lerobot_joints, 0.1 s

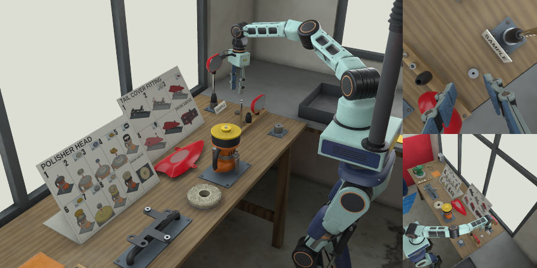R joints 44 77 61 48 122 -79 -67, 652 -257 148, 1 4 -100, 90 -44 -1, 50. Torso joints 416. Base. Camera -304 1548 1093, 47 -72 -51, -84 -54 -1
{"j1.pos": 44.1, "j2.pos": 76.7, "j3.pos": 61.5, "j4.pos": 47.8, "j5.pos": 122.1, "j6.pos": -78.9, "j7.pos": -67.0, "grip.pos": 36, "t1.pos": 415.7, "forward.pos": 0.0, "left.pos": 0.0, "turn_left.pos": 0.0}

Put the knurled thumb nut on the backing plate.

{"j1.pos": 42.3, "j2.pos": 81.0, "j3.pos": 59.5, "j4.pos": 45.4, "j5.pos": 119.1, "j6.pos": -76.0, "j7.pos": -71.6, "grip.pos": 36, "t1.pos": 415.7, "forward.pos": 0.0, "left.pos": 0.0, "turn_left.pos": 0.0}
